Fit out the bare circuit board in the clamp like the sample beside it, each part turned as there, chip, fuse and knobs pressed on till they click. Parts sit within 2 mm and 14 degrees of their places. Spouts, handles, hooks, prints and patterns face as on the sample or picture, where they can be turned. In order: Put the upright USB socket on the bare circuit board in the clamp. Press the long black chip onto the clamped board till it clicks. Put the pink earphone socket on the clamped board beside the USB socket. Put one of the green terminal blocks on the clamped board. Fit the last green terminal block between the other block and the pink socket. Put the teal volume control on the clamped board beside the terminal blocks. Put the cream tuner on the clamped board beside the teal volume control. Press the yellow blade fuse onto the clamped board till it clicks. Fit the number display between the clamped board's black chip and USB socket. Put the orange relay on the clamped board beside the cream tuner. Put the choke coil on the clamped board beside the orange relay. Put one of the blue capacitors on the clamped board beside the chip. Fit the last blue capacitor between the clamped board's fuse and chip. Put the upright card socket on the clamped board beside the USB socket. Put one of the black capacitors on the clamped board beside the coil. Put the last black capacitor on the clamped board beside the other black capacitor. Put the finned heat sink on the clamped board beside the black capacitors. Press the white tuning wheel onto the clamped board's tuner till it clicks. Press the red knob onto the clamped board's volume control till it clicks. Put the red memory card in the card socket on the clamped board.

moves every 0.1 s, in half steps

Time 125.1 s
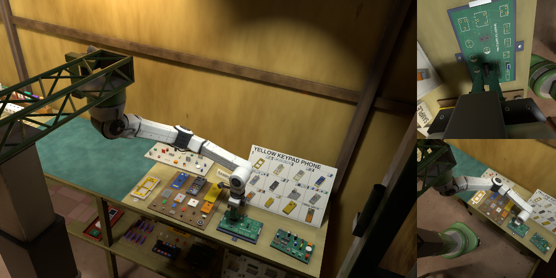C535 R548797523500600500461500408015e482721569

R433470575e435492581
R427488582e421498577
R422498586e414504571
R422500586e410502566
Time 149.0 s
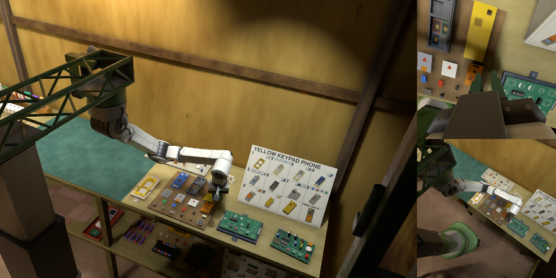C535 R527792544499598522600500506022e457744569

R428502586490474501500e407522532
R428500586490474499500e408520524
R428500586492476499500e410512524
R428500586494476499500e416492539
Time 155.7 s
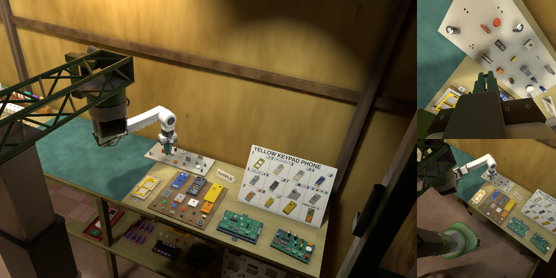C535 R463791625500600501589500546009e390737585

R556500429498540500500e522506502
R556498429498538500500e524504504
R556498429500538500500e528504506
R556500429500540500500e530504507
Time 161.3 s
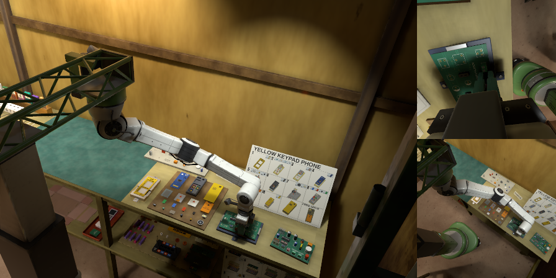C535 R558804503501600499461500408009e491725548

hold
R500500500500500500504
hold
hold
hold
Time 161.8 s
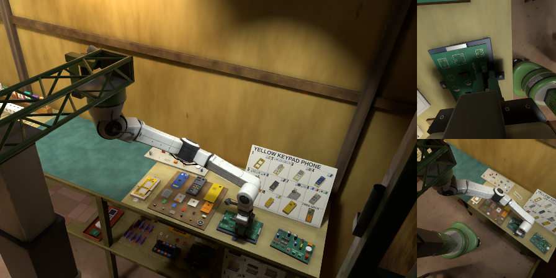C535 R558804503501600499461500408013e491725548

hold
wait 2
R498478502500498500500e505488512
R495458506500494500512
R486444527500484498500
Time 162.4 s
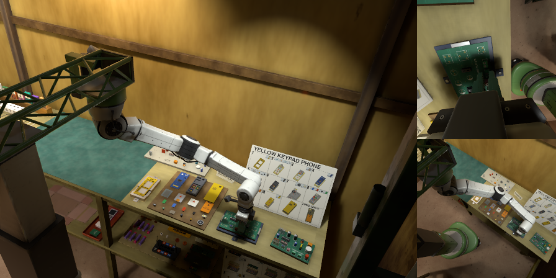C535 R557799504502600499464500407013e491723551

R467448551500474498500
R453464576498466498500
R446484588498464498500e434516585
R442496593500464498500
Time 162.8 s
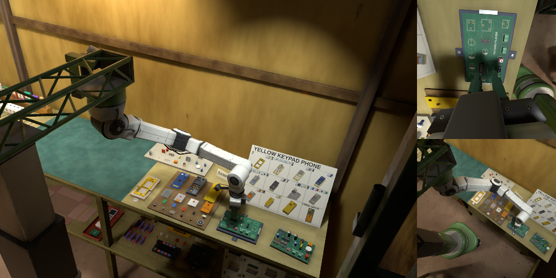C535 R548792520504600500487500401025e481725567

R442498595500466498500
R442498595500466498500
R444498595500464498500
R445498598500464500500e419510551
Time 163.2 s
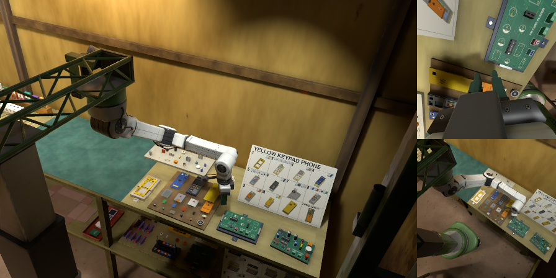C535 R536792540506600501513500401025e463730581

R449500598500464500500e422504547
R455498603500464498500
R457500603502466498500
R461500605502466498500
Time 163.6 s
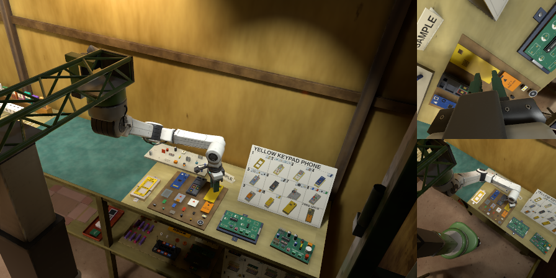C535 R527792559507600502535500406025e447731590

R463500605502464498500
R465498607502464498500e442496523
R465498607502466498500e446492519
R463500605502464498500e448494516
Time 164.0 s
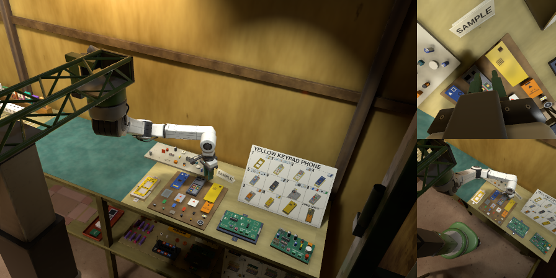C535 R520792581508600505557500418025e434731594

R463500605502464498500e453494512
R463500607502464498500e459494511
R463498607502464498500e465492511
R463500607502466498500
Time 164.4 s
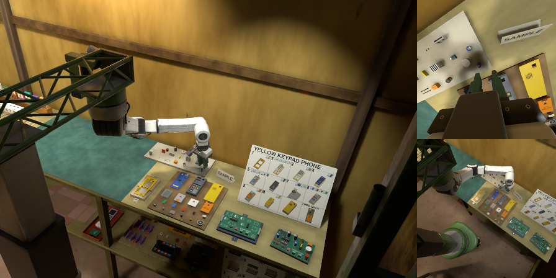C535 R511792607507599509579500438025e425729596

R465500605502466498500
R465508597504468498500
R469516584504470498500
R479526556502476500500
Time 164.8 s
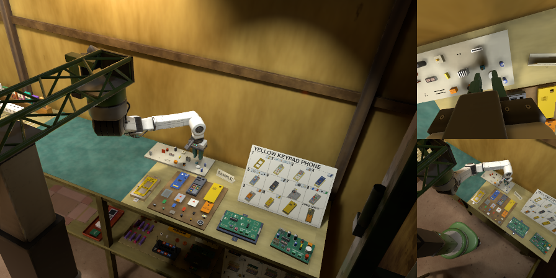C535 R504794626506599512591500458025e421729597

R491530531502484500500
R497524510
R498514504
hold
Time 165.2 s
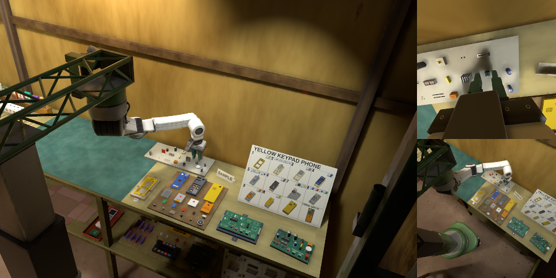C535 R503799629505599513593500462025e422730596

hold
hold
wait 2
R502514498
R502528498500502500500e506502497
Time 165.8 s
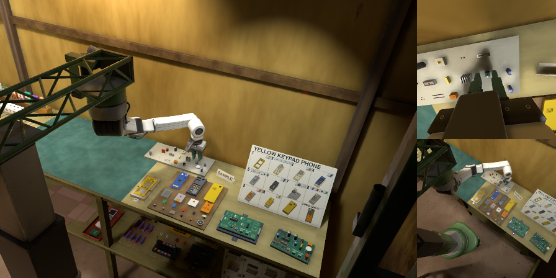C535 R503800629505599513593500462025e422730596

R500532498
R498526500500502500500
R500518500
R500510500
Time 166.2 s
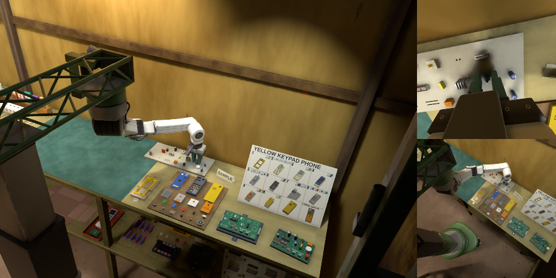C535 R503806628505599513592500461025e423731595

hold
hold
R500500500500500500484
hold
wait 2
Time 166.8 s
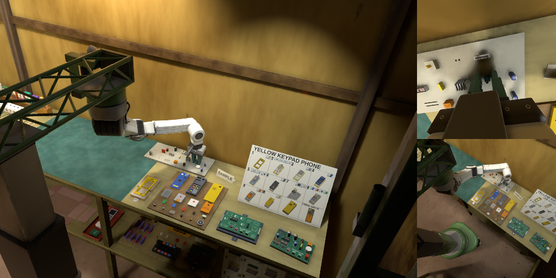C535 R503806628505599513592500461025e423732595

hold
hold
hold
R500498500500500500496
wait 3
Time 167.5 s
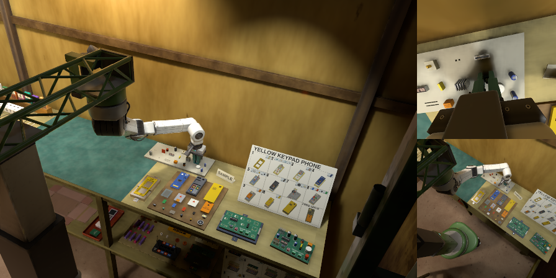C535 R503806628505599513592500461012e423732595

R500478500
R502456496
R508434477
R516428451
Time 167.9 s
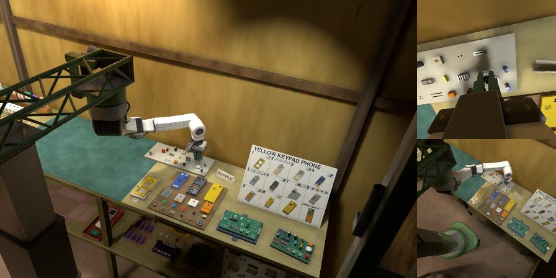C535 R505796625506599513592500461012e422730596

R527446424e504494504
R535474403e516506495
R538494391e525516486
R538498391e532518483
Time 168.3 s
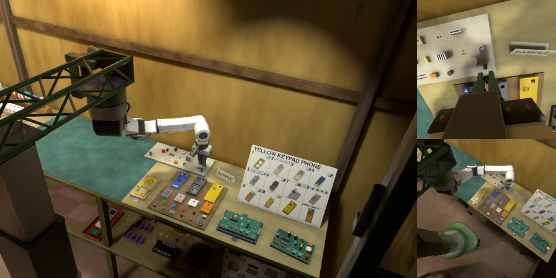C535 R512791605505599513592500461012e425731596

R538500391e538518481
R540500391e542518478
R537500393e546518476
R538500391e550516474
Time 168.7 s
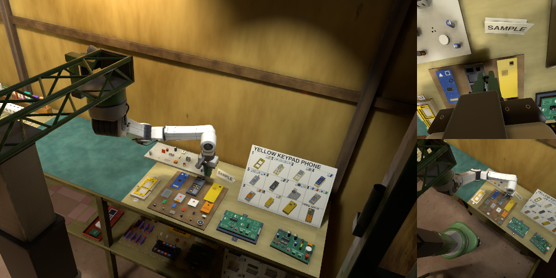C535 R518791585505599513592500461012e433734591

R538500391e555516473
R539498393e559514467
R539498393e561512463
R539498393e564508461
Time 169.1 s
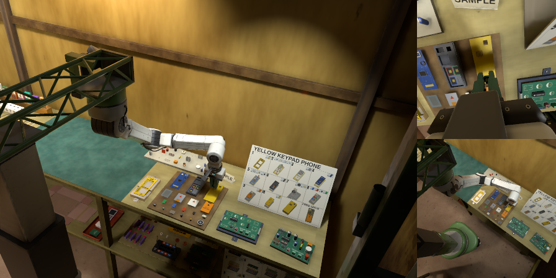C535 R528791560505599513592500461012e446737584

R543500393e570504458
R551500396e574500452
R561500403e581492449
R566500407e583486445
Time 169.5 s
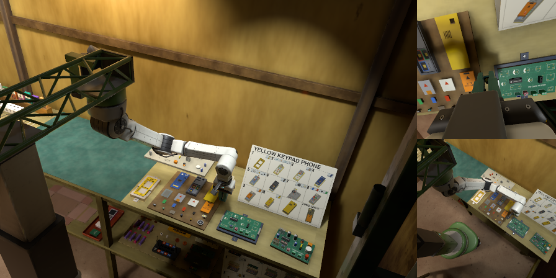C535 R539791539505599513592501461012e462737574

R570500410e584480439
R572498412e582476435
R574498414e580472429
R576500412e577466422
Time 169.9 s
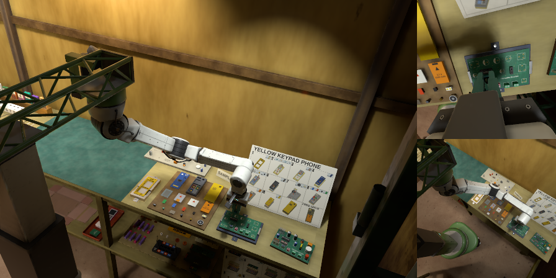C535 R554791520504599513592501461012e480732560

R576500412
R574502414
R565520423
R554536438
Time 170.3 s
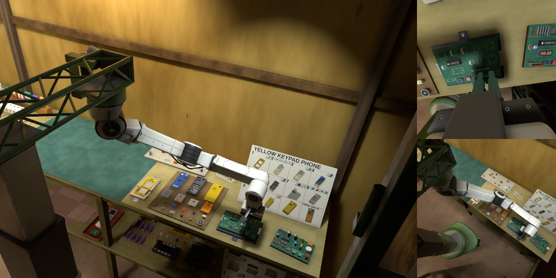C535 R568794503504599513592501461012e494724540

R535544465
R517542485
R506530499
R502516502
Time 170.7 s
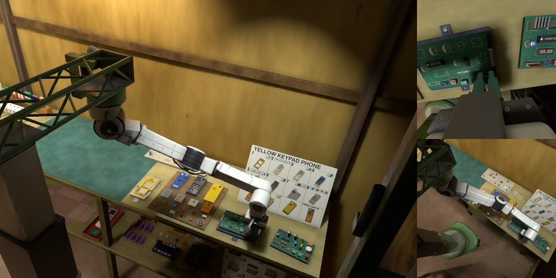C535 R571802499505599513592500461012e497722529

hold
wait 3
R498502500
R500506500502500498500
R500510500
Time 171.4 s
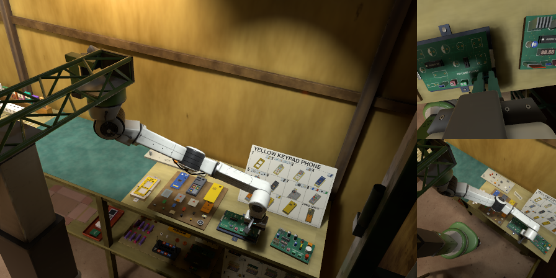C535 R571803499506599513592500461012e497722529

R500510500
hold
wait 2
R500500500500500500510
R500500500500500500504
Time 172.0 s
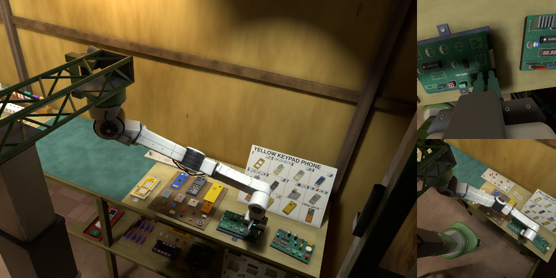C535 R571804499506599514592500461012e497722528

hold
hold
hold
hold
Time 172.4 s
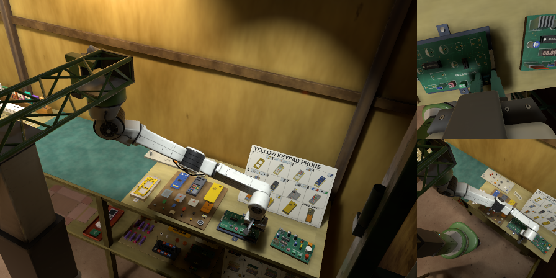C535 R571804499506599514592500461017e497722528

hold
hold
R498478500
R496456504500500500516
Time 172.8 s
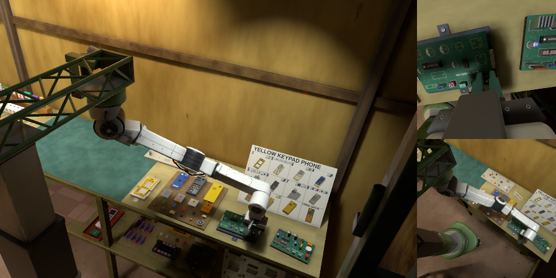C535 R571803499506599514592500461016e497722529

R482446521
R464452543e475514580
R444468565502500500500e457526599
R431486580
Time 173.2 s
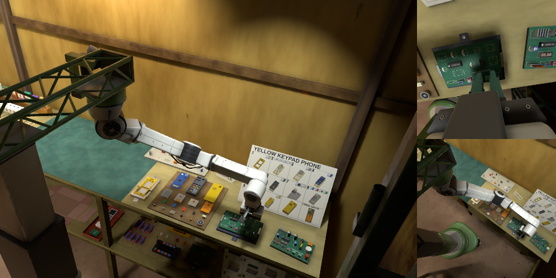C535 R565793507507599514592499461022e492725544

R424498588502500500500
R424500590502500500500
R424500588e421532579
R424500588502500500500e419524573
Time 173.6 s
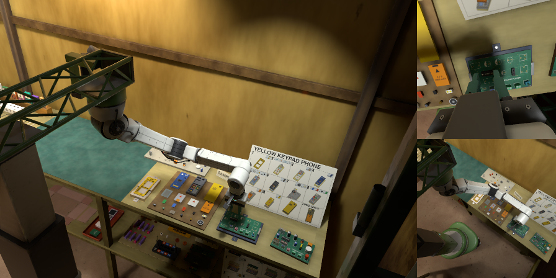C535 R551792523507599515592499460032e476734563

R426500590e416520569
R428502592504500500500e414518561
R431502596e415514557
R435500597e417508553
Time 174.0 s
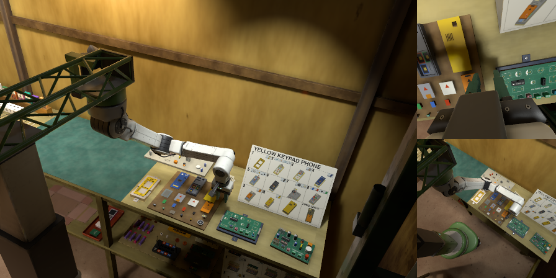C535 R534792545508598517592499460032e457738577

R441500599502500502500e419500549
R447500602502500500500e424494544
R451500604502500500500
R451500604502500500500
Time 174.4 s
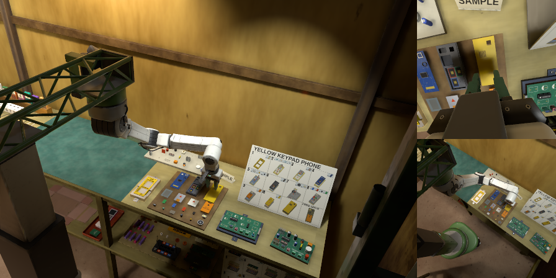C535 R524792563508598518592499460032e441737586

R449500604502500500500
R451498604502500500500e431482530
R451498604502500500500e435480529
R451500604e438480525
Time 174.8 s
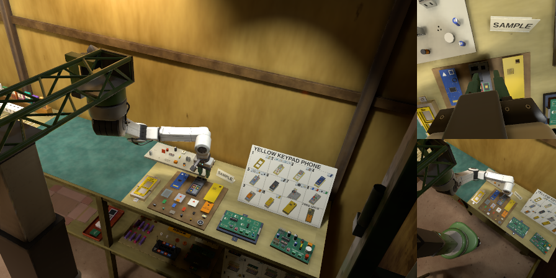C535 R513792588509598519592500460032e426734592

R449500602502500498500e438482519
R449498602504500498500e442480517
R451498604
R451500604502500500500
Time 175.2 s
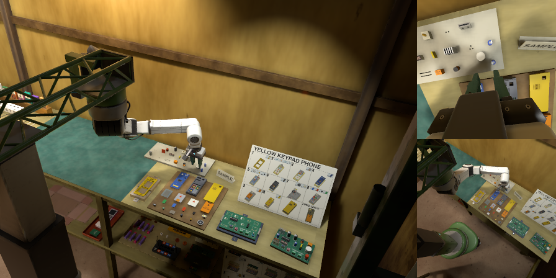C535 R502792610509597521592500460032e414730596

R451498604
R449500602502500498500
R451500604e469478511
R451500602502500500500e477476512
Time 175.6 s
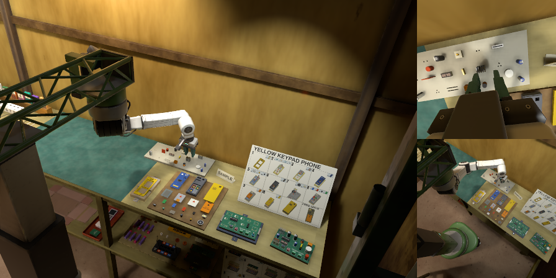C535 R492793632510597522592499460032e406727598

R454506596504500500500e485482509
R459516583e492490505
R473526558
R485532529
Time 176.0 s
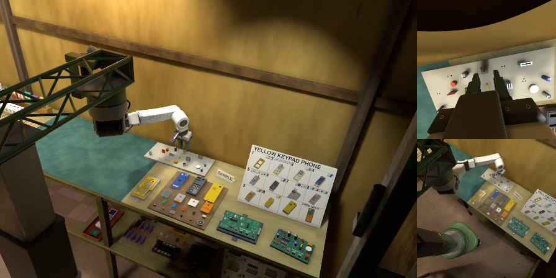C535 R484796649510597523592500460032e404724599

R495526510
R498514502
R500504500
hold
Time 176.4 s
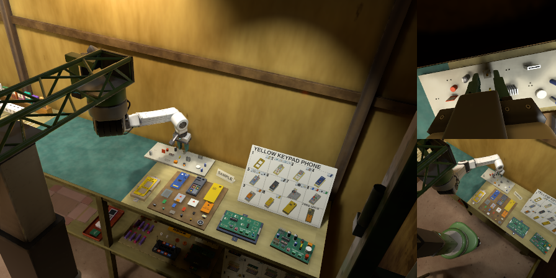C535 R483800650510597523592500460032e405726599

hold
R500510498
R500522498500498500500
R500526498
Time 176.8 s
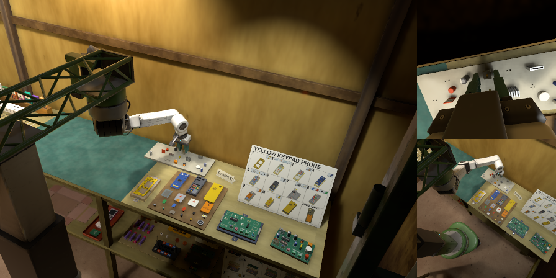C535 R483802650510597523592500460032e406727598

R500520500
R500514500
R500508500
R500504500
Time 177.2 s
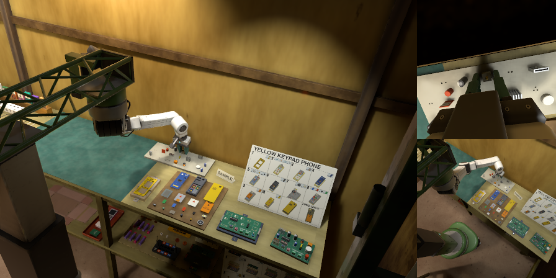C535 R483805650510597523592500461032e407728597

hold
hold
R500500498502498500484
hold
